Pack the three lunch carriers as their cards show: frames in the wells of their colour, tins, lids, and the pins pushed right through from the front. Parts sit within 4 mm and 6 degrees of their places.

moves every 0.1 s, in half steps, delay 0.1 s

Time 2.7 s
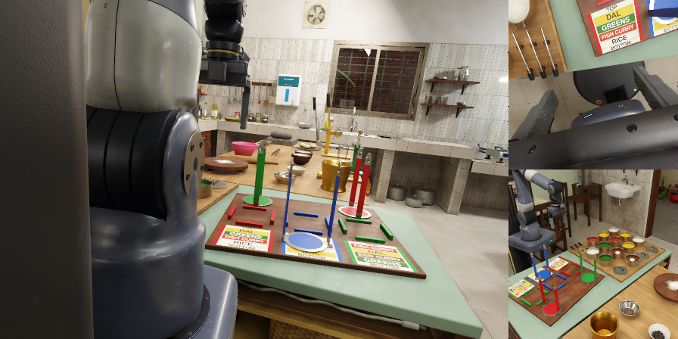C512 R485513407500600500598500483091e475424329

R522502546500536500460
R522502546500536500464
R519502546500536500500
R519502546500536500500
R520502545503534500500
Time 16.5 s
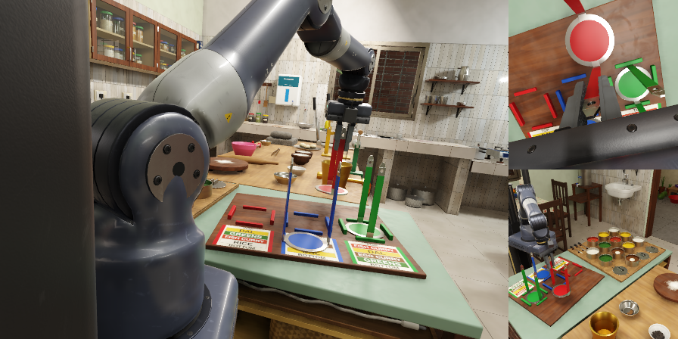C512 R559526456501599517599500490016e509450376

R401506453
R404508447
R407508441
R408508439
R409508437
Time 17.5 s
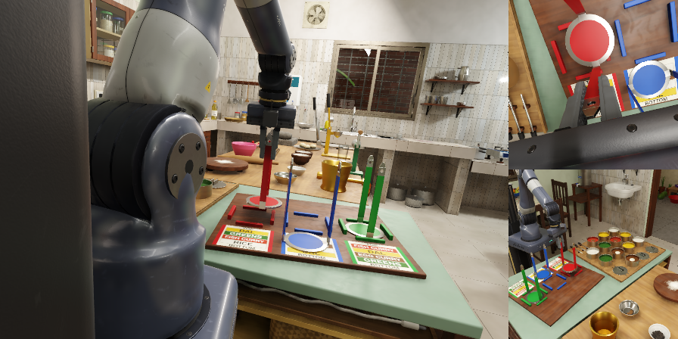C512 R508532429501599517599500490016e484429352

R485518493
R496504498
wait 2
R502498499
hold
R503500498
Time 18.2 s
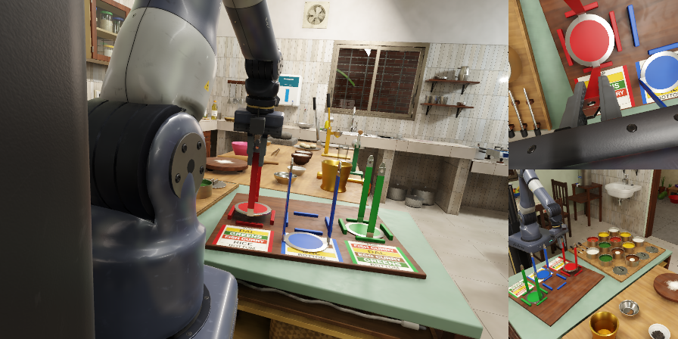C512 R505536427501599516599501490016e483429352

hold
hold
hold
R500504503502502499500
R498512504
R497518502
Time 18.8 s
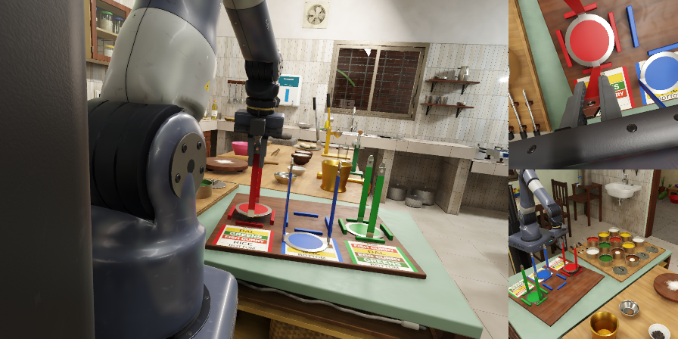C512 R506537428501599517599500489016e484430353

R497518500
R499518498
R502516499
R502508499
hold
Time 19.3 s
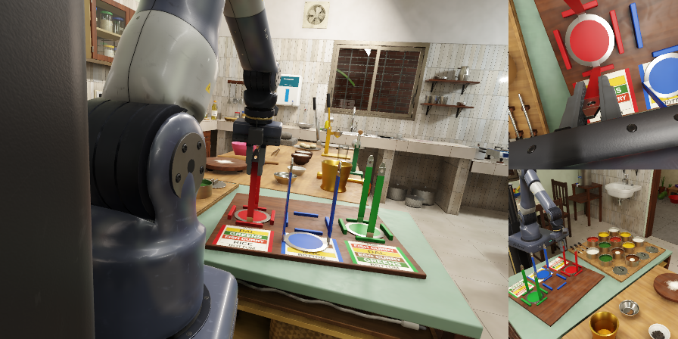C512 R505542428501599517599500489016e484431356

hold
hold
R500500500498500501521
hold
hold
hold
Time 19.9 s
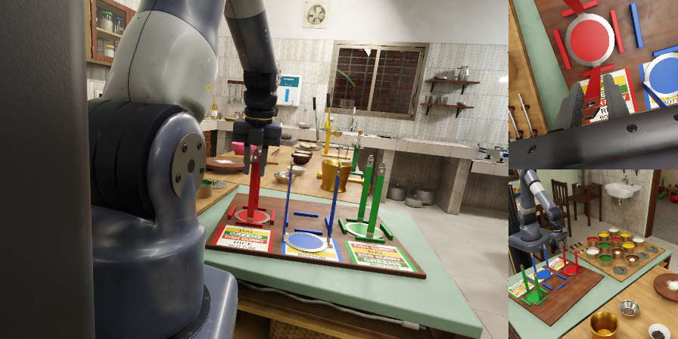C512 R505542428501599516599501489031e484431356

hold
hold
R500484497
R500458497502500499500
R502432499
R502414499
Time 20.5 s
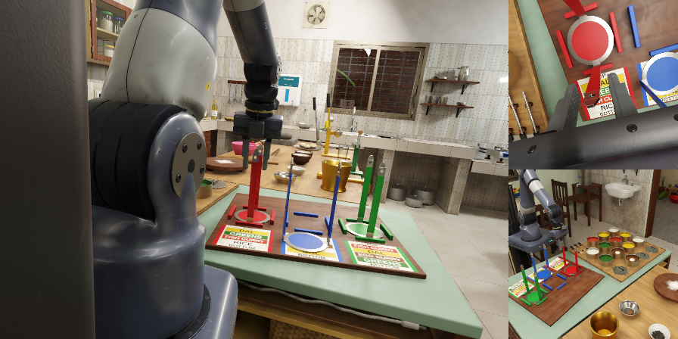C512 R505534428502599517599500489037e483429351

R510408490498498501500
R522420476496496501500
R541440458490492500500
R557470443486488501500
R566490434483488500500
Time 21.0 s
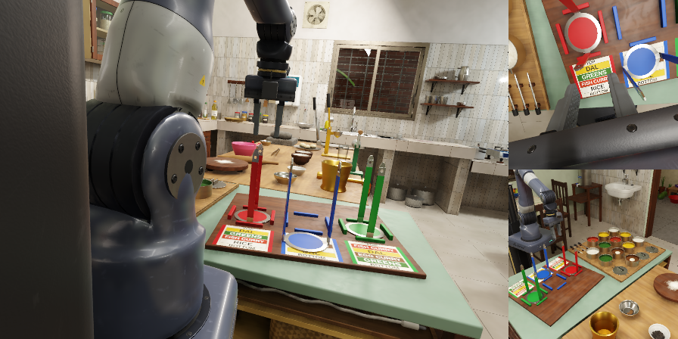C512 R512516421501599512600500494037e482426342

R566504434483488500500
R551516448487490499500
R532530469492494499500
R515528484494496499500
hold
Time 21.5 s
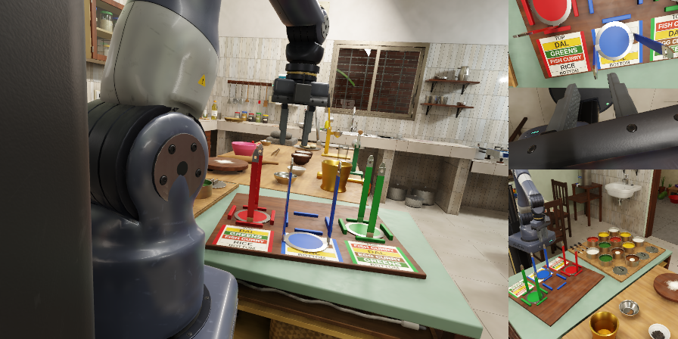C512 R525520408500600500600500503037e486427342

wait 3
R500500500
hold
R498500501
hold
hold
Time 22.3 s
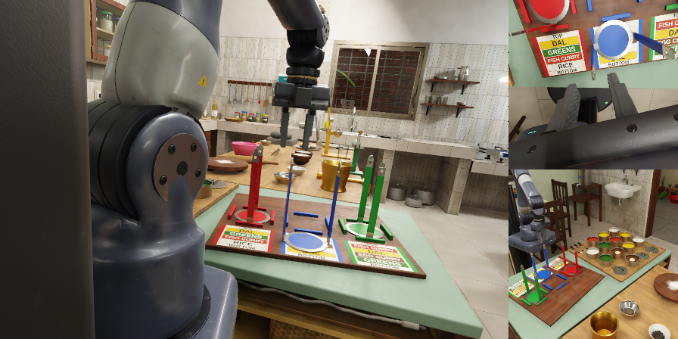C512 R525521408500600500600500503037e486427342

hold
R500524497500502500500
R502548496500504500500
R502564496
R500568497500500500463
R500554500
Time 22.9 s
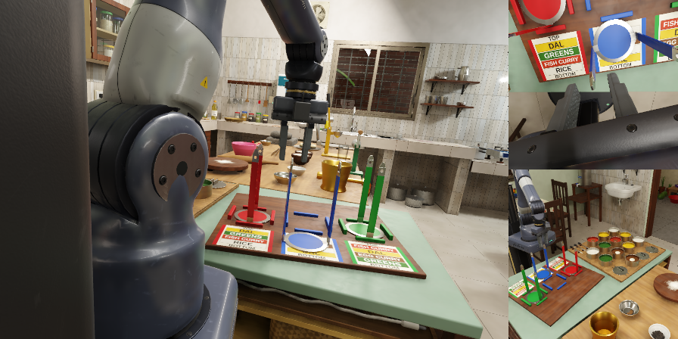C512 R525532407500600500600500501037e489429347

R500536500
R499516498
R499500498
R500472500500502500500
R502448503500504500500
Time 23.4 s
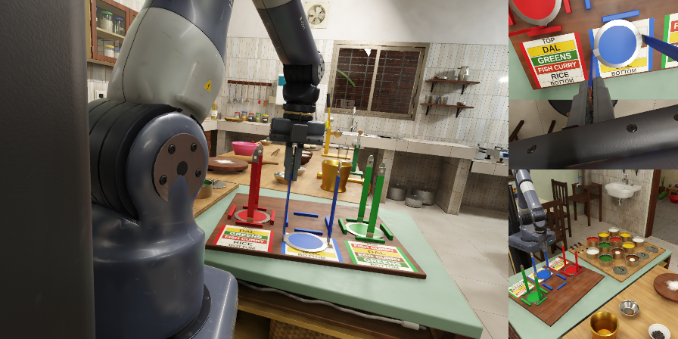C512 R525538407500600500600500501003e490430350

R505444511502514499500
R510454520502524499500
R513474528500532500500
R515490531500536500500
R515500531500536500500
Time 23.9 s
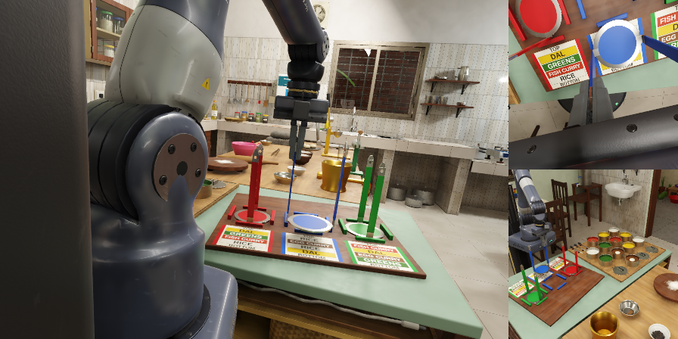C512 R527527412500600500599500485003e489429348

R515500531500536500500
R515500531502536499500
R515500531502536499500
R515500531502536499500
R514500529499536498500
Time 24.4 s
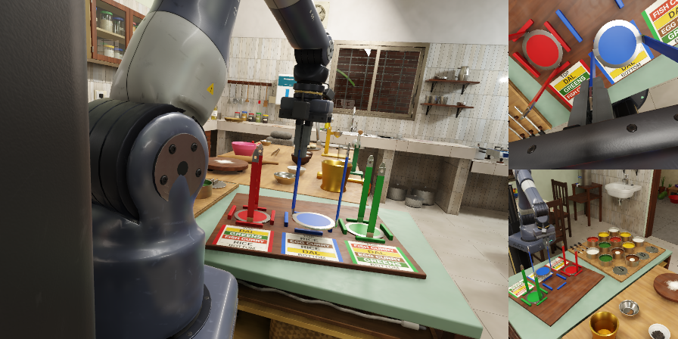C512 R531527420499600500588501452003e493432355

R514500529499536498500
R515500531502536499500
R515500531502536499500
R514500529500536500500
R512500531500536500500
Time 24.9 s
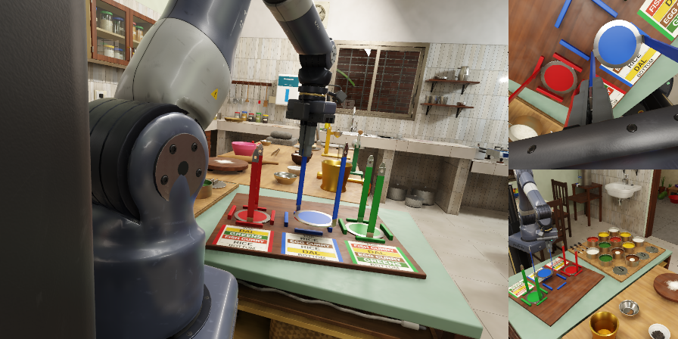C512 R536528430500600500563500423003e497437363

R514500529502536499500
R515498531500536500500
R514500529500536500500
R514500529500536500500
R514498529500536500500
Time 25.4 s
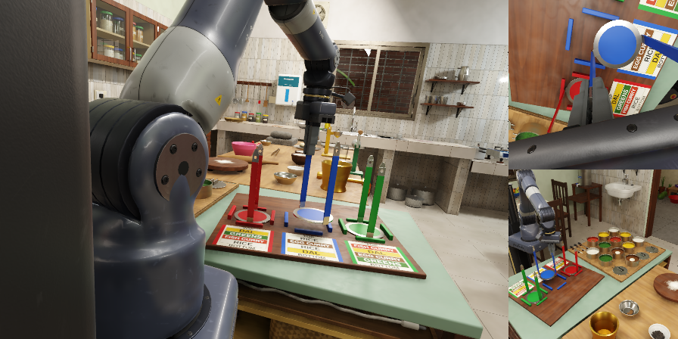C512 R540528438500600500533500406003e500442370

R515500531500536500500
R514500529500536497500
R514502529500534497500
R513504528500532500500
R511516519500524500500
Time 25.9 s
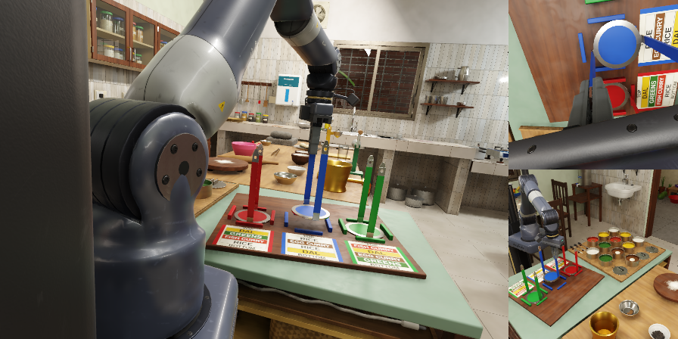C512 R543529446501600500503500400003e503447375

R507524510500516500500
R502516503500508500500
hold
hold
hold
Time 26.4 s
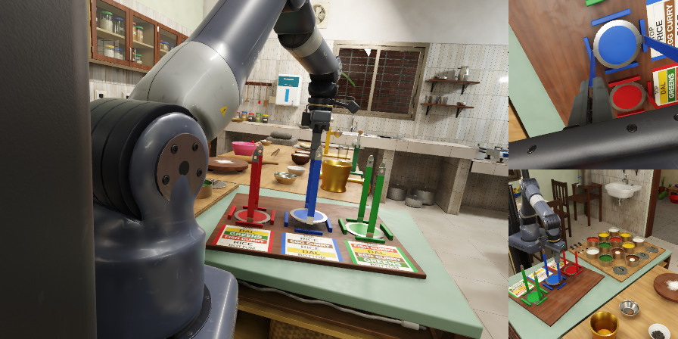C512 R545533450500600500489500401003e505450379

hold
hold
R499498496
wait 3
R496502498500498500500
R496506498500494500500
R497512500
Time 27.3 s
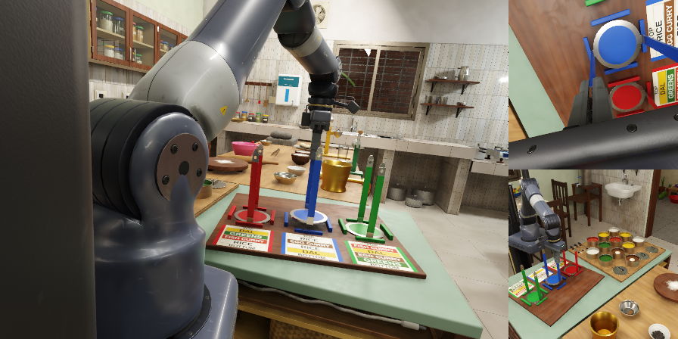C512 R545533449500600500490500400003e505450379

R499518498
R498520497
R499516498
R499510498
hold
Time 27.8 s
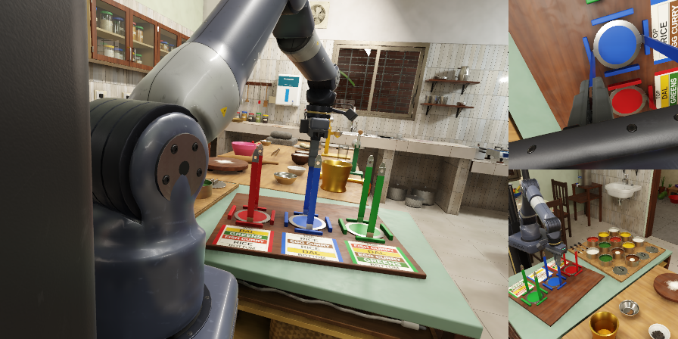C512 R544538449500600500492501400003e505451380

hold
R499498498
hold
hold
hold
R500498497500500500521
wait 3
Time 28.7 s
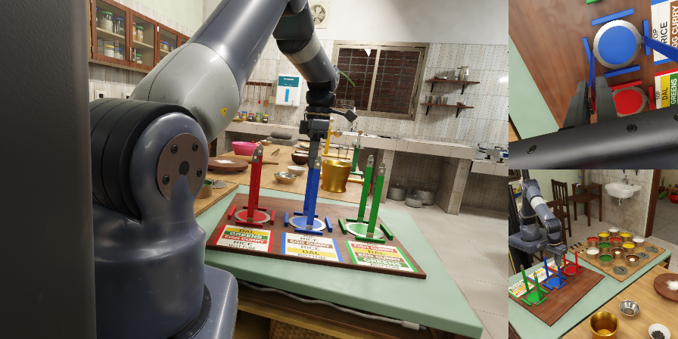C512 R544538449500600500493500400015e505451380

R499496498
R499476498
R499448498500500500540
R497422500501500502540
R491412502500498500540
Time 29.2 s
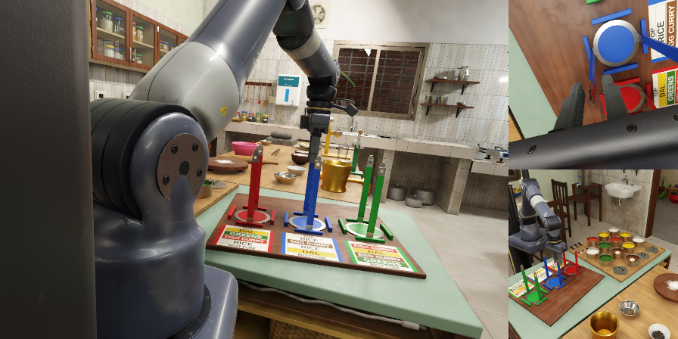C512 R544533450500600500492500400029e505450379

R469424508500492500540
R440446519500486500540
R419476528500482500540
R408502530500480500540
R405516530500478500536
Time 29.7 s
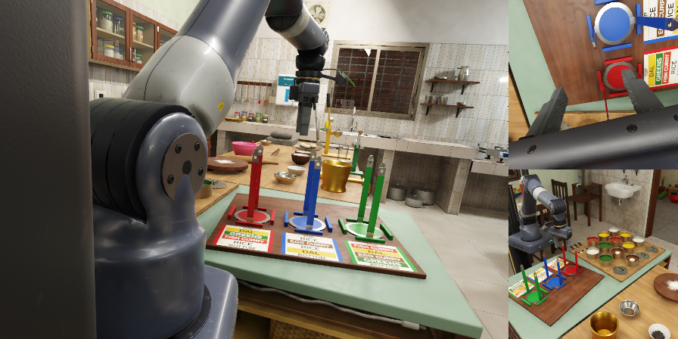C512 R530517455500600500503500400079e496446378

R404518531500478500500
R404516531501478502500
R405516530501478502500
R410520529500478500500
R410524529500480500500
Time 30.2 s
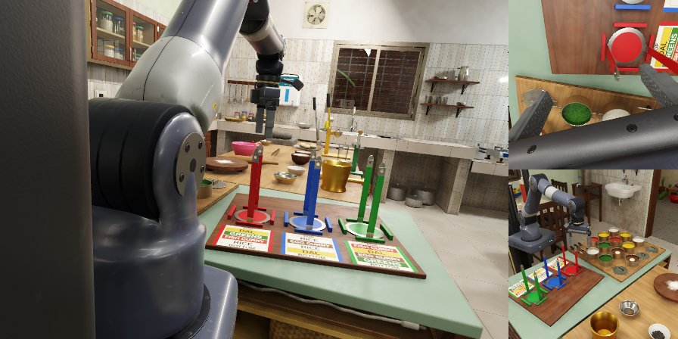C512 R507521463500600500522500402110e488447382

R417538529501482502500
R426556524501482502500
R429566522500482500500
R428568523500484500500
R429566522501484502500
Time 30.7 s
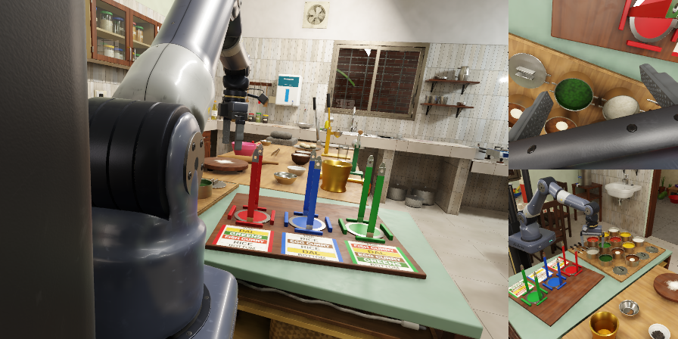C512 R483536472500600500541500409110e477455391

R429568522501484502500
R429568522500484500500
R432566522500484500500
R447556516501488502500
R467544509501492502500
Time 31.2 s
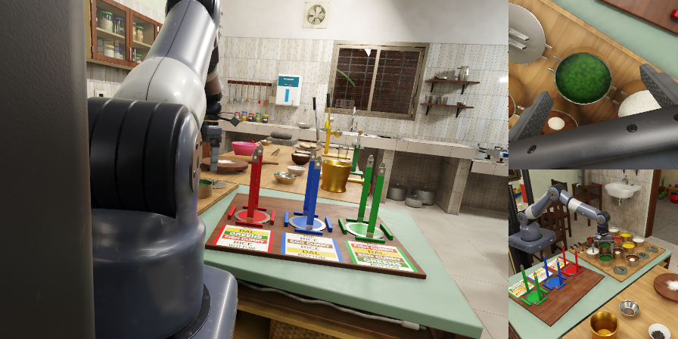C512 R464554478500600499554500416110e468467400

R487524502
hold
R502498499
hold
R502500499
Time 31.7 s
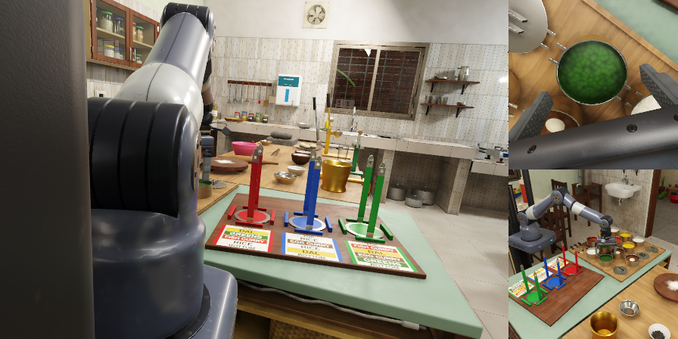C512 R461559480500600500556500417110e467469401

R502518499
R503542500
R503548500
R502540499
R500522497
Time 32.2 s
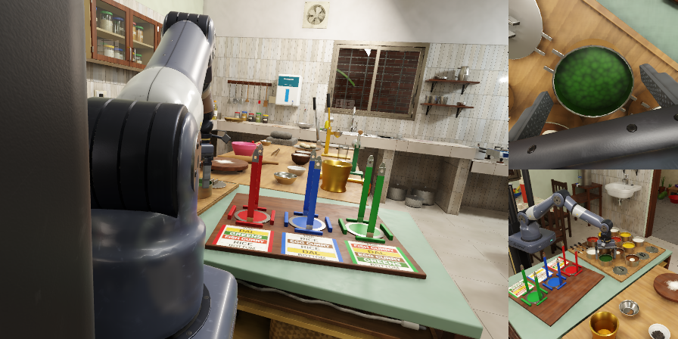C512 R461567480500600500556500417110e467473403

R500508497
hold
R502498499500498500474
hold
R502498499500500500500
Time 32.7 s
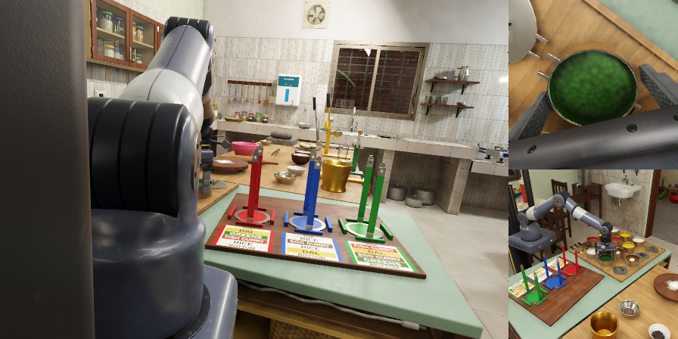C512 R461570480500600500556500417105e467474404

hold
R502496499
R502476499
R502448499
R506422495
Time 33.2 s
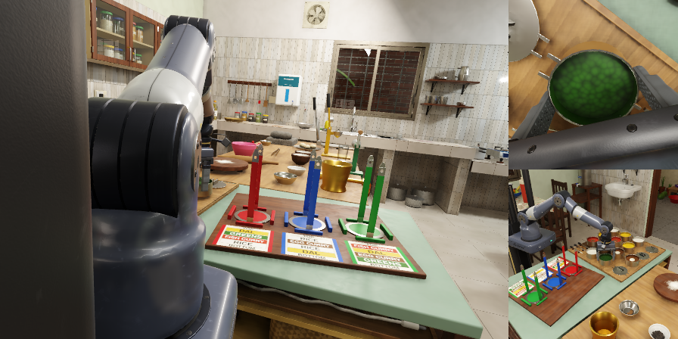C512 R461565480500600500556500417096e467472403

R516410491
R538410484500498500500
R559418476
R571420472500498500500
R573420471
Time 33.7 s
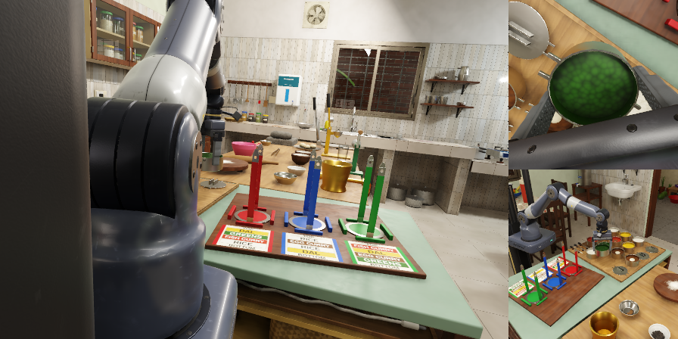C512 R473542475500600500557500418096e473459394

R570422471500496500500
R570422471
R571424472500498500500
R570428474500498500500
R575442470500496500500
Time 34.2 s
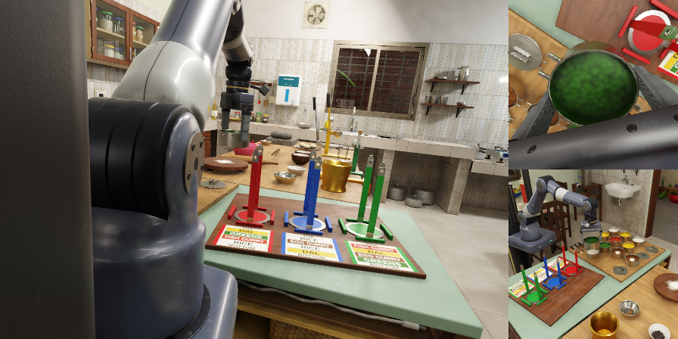C512 R492522468499600500559500420096e481449385

R581462468
R588480465500496500500
R594490463
R599494459499496498500
R599494459499496498500
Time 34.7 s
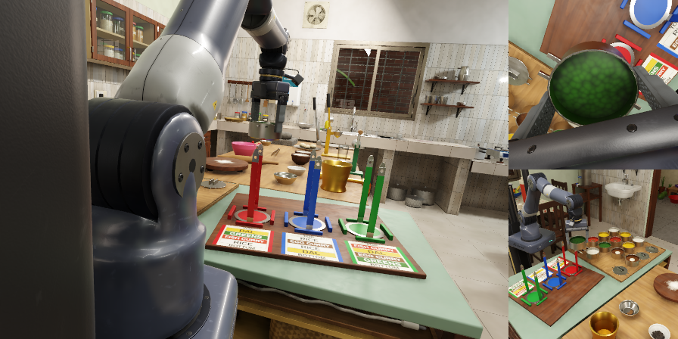C512 R514517459499600500562500421096e489446380

R599494459500496500500
R599494459500496500500
R599492459
R598494461502496499500
R598494461502496499500
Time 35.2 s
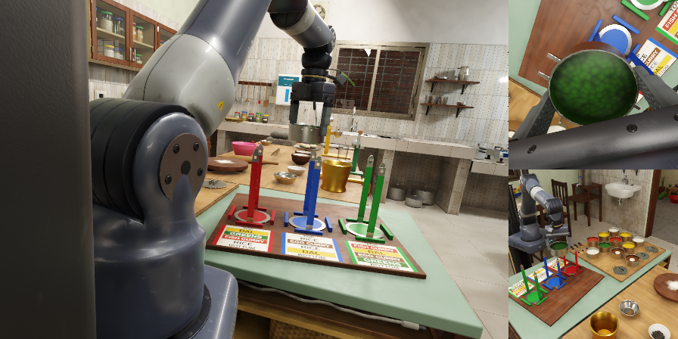C512 R541516448499600500565500424096e500445375

R598494461500496500500
R599494459499496498500
R599494459499496498500
R596494462500496500500
R593496464
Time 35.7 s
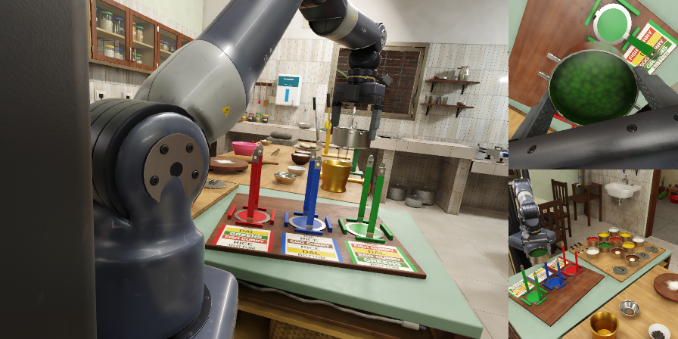C512 R568514438499600499568500427096e513450373

R570506471502498499500
R543518481
R520516490499498498500
R505506496
hold
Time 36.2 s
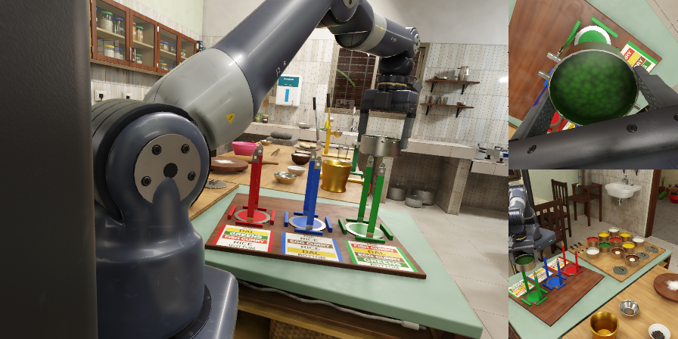C512 R582518432499600499569500428096e522456373

hold
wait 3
R496496498
hold
hold
R499498498
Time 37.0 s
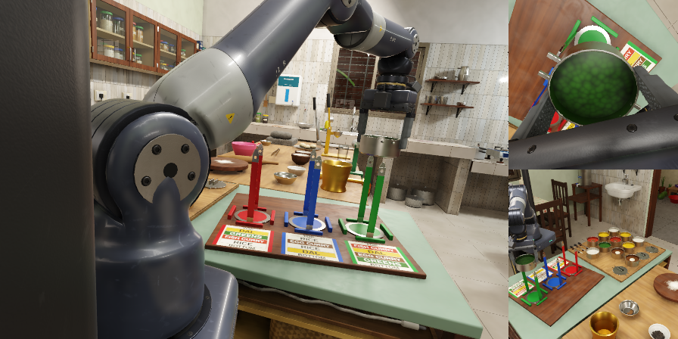C512 R581518432500600499569500428096e522456373

hold
R499504498
R497522500
R497542500500502500500
R497556500
R499566498
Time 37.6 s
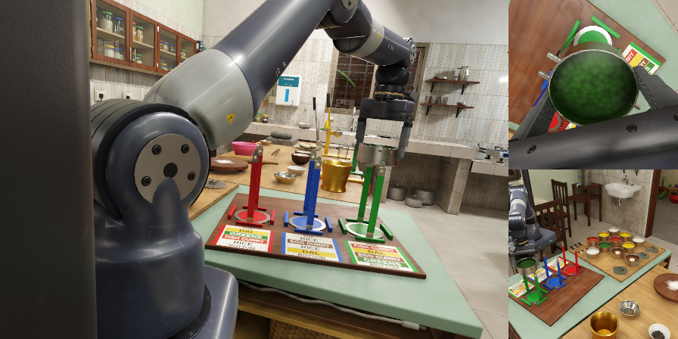C512 R581526432499600499569500427096e523457373

R499574498
R499576498
R499584498
R499592498
R499594498
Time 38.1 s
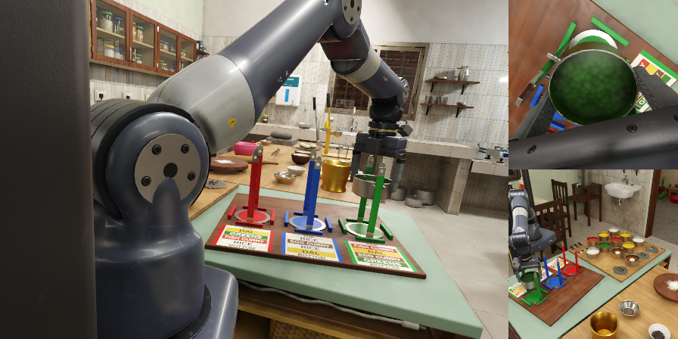C512 R581547433499600499569500427096e525461376

R498586497
R498570497
R499552498
R499532498
R499518498
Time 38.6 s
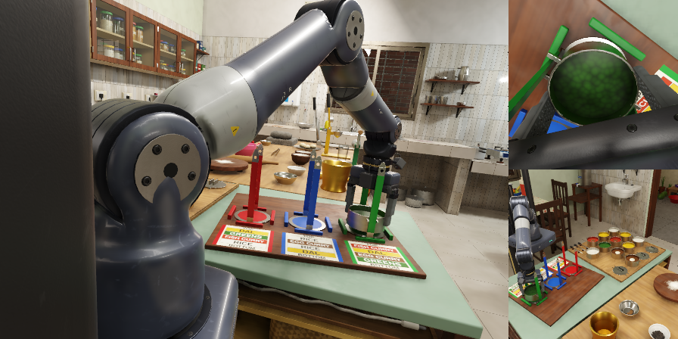C512 R581567433499600499569500427096e528469379

R499504498
hold
hold
R499498498
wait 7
R499498498500500500515
hold
hold
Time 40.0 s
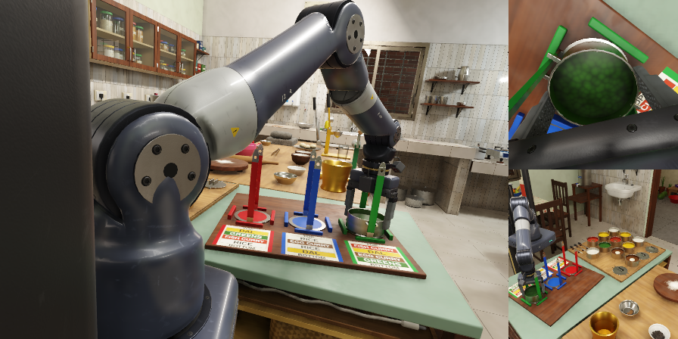C512 R581568432499600499569500427096e529470380

hold
R499496498
R499472498
R500442500
R500412500
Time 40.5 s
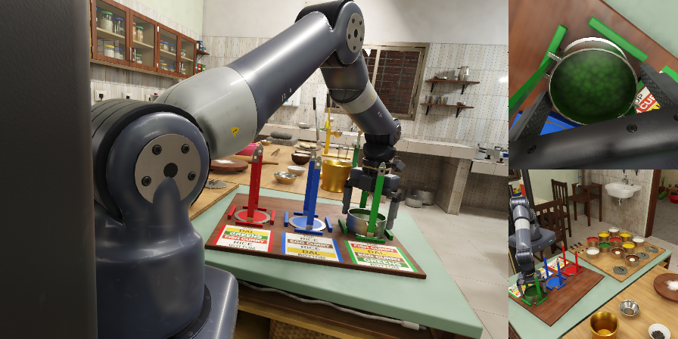C512 R581564432499600499569500427110e528467379

R497396500
R492390499
R487394502
R484396505
R479404505
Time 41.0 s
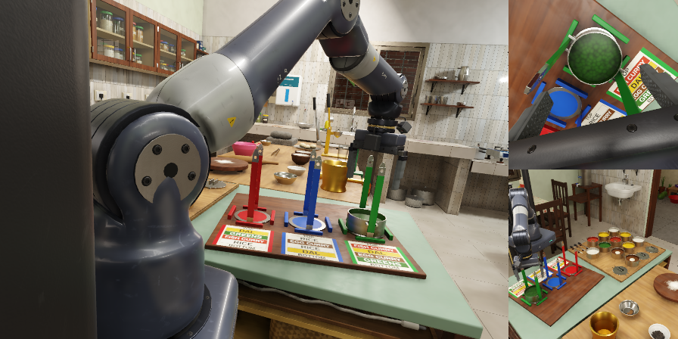C512 R580539433499600499569500427110e523459375

R467426509500502500500
R452458515
R429484525500502500500
R408494533
R394498535500504500500
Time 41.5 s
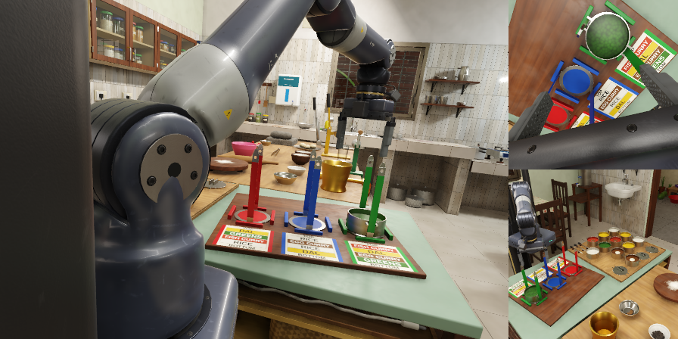C512 R566523438500600499568500426110e512450374

R394498535
R399498535501504502500
R399500535
R396498534501502502500
R396498534500502500500
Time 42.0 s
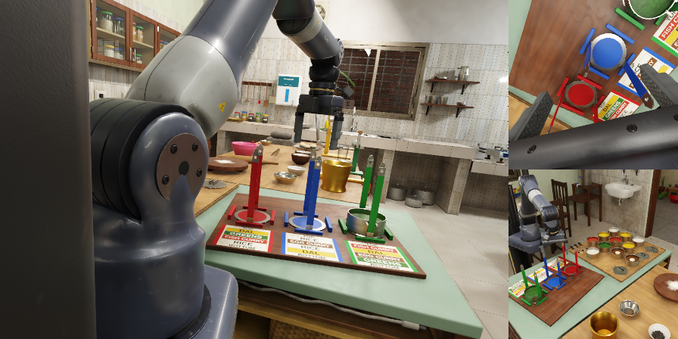C512 R538523449500600500565500424110e499446376

R397498536500504500500
R397500536
R397500536501504502500
R399498535
R399498535500502500500
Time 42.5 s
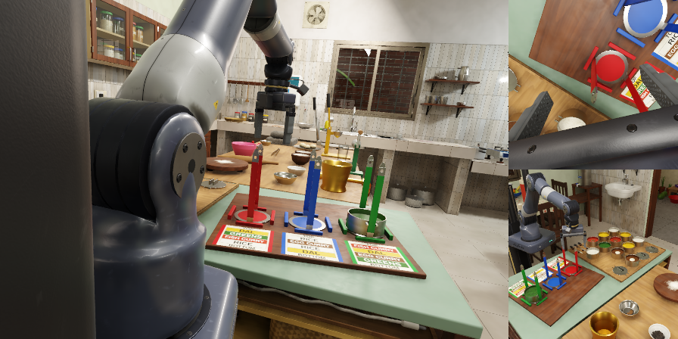C512 R513524458500600500563500422110e490445379

R399500535500504500500
R400514533
R406530531501502502500
R411542531501502502500
R411546531
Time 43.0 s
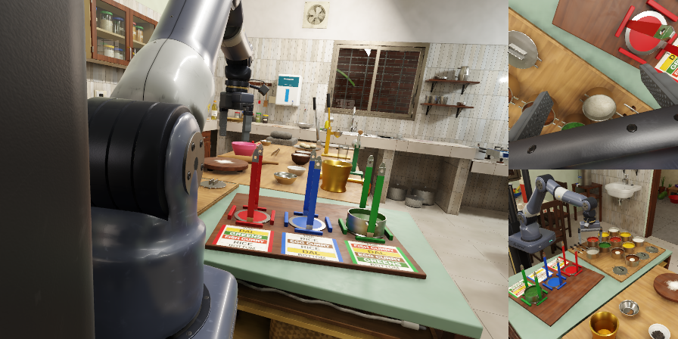C512 R483528469500600500561500421110e477452388

R411548531500504500500
R411548531
R411548531503502500500
R408548530503502500500
R410548529
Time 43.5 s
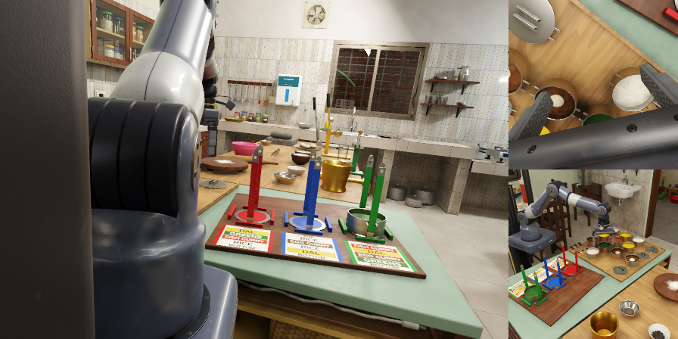C512 R458542478500600500559500419110e465464397

R411548531500504500500
R412548529
R417548529501502502500
R438546521
R462542513
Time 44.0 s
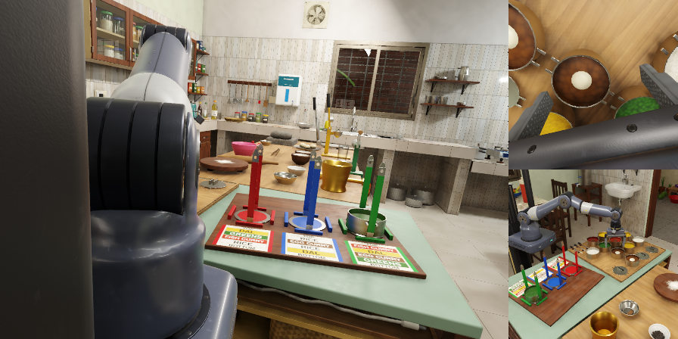C512 R437554486500600500557500418110e454481405

R484524505
hold
hold
hold
hold
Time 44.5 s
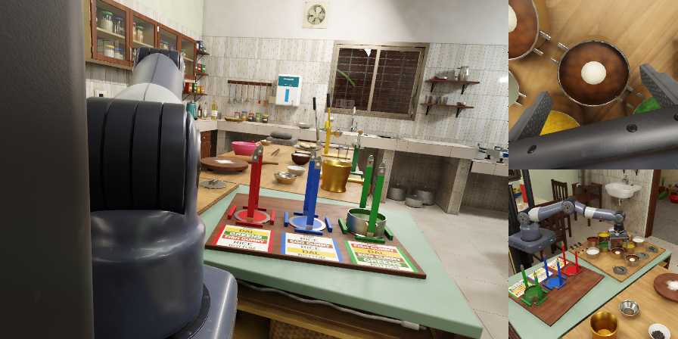C512 R431560488500600500557500418110e451489407

hold
R504498499
R506498498
R506498498500502500500
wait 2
R503522498
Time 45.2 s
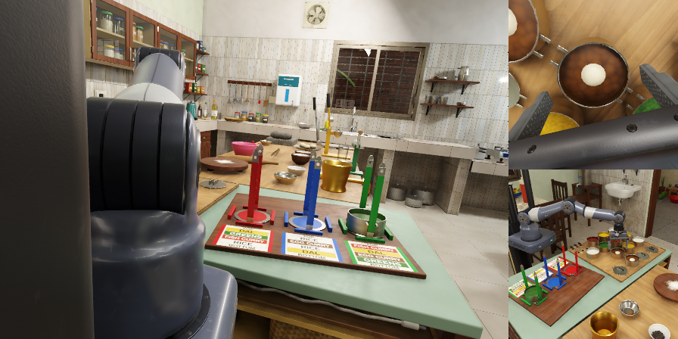C512 R432560488500600500556500417110e452488407

R503544498
R502548499
R500536497
R500518497
hold
